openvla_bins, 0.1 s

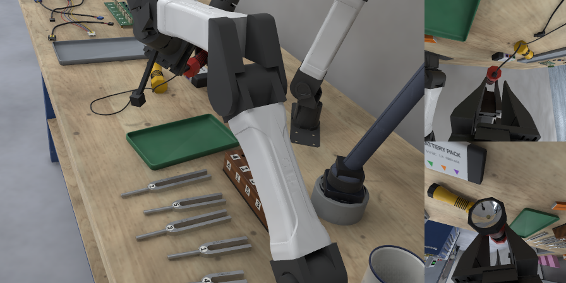R -20 -202 1133, -46 84 27, 80 53 -29, 32. L -84 -161 1025, 29 3 96, -80 -54 26, 35. Camera 567, 10 -83 -55

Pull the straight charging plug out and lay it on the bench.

128 128 128 128 128 128 75 128 127 131 128 129 129 119
